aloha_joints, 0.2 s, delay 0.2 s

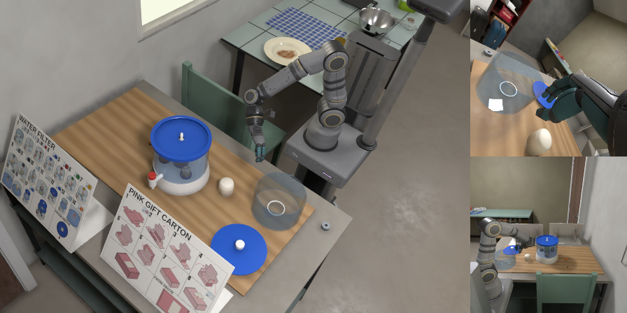R joints 55 8 12 124 61 66 -125, 394 -101 174, 21 22 -95, 67 68 30, 22, tips 13 22 104, 20 57 106, 5 57 105. Torso joints 487. Base. Camera 1317 350 1317, -57 -34 -75, -61 78 11
[0.956, 0.137, 0.201, 2.167, 1.068, 1.147, -2.176, 0.28, 0.013, 0.022, 0.104, 0.020, 0.057, 0.106, 0.005, 0.057, 0.105, 0.487, 0.000, 0.000, 0.000]

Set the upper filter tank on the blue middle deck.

[0.889, 0.177, 0.265, 2.225, 1.027, 1.163, -2.307, 0.28, 0.013, 0.022, 0.104, 0.020, 0.058, 0.105, 0.005, 0.058, 0.105, 0.487, 0.000, 0.000, 0.000]
